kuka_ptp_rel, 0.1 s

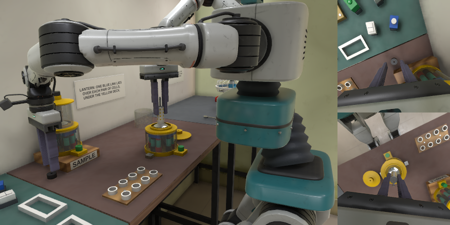R joints 134 1 -128 104 -46 54 105, 372 1 152, 0 0 -100, 54 84 0, 23. L joints 91 43 -105 70 -84 77 -79, 560 327 45, 0 0 -100, 96 -26 0, 47. Torso joints 306. Base. Camera -83 740 367, 48 -84 -25, -87 -49 -2

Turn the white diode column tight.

R: PTP_REL {A1 1.69, A2 -1.51, A3 -1.82, A4 -0.04, A5 3.22, A6 -1.50, A7 9.53}
R: GRIP(19.4)
